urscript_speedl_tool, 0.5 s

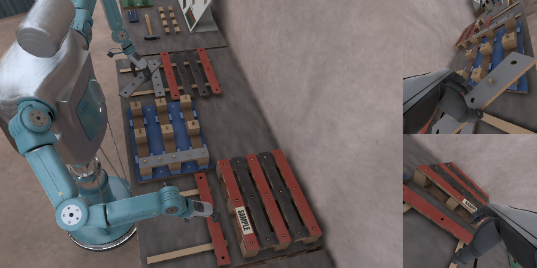R 50 1098 489, 0 100 0, 99 0 14, 82, tips 15 -2 125, 21 95 126, 4 95 126. L -248 1100 1229, 0 100 1, -88 0 48, 45, tips 15 -15 124, 21 -75 125, 4 -75 125. Base. Camera 1245, 4 78 63, 100 -5 0

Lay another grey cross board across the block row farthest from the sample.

speedl(in_tool([0.000, 0.000, 0.000, 0.00, 0.00, 0.00]), a=5) # right
rq_move(36) # right
set_thumb([0.000, 0.000, 0.000]) # right
set_index([0.000, 0.000, 0.000]) # right
set_middle([0.000, 0.000, 0.000]) # right
speedl(in_tool([0.056, -0.165, -0.005, 0.00, 0.00, 1.01]), a=5) # left
rq_move(177) # left
set_thumb([0.000, 0.000, 0.000]) # left
set_index([0.000, 0.000, 0.000]) # left
set_middle([0.000, 0.000, 0.000]) # left
set_base([0.000, 0.000, 0.000])
